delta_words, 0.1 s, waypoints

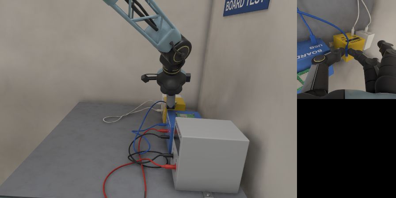R 103 256 847, 10 78 61, -1 -61 79, 4, tips 0 -15 175, 30 96 175, 0 12 178, -30 97 176. Camera 378, 2 29 96, 100 -7 0

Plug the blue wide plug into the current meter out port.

R right 0 tipaway 0 close 4t500505498i500500500m500493497r500500500
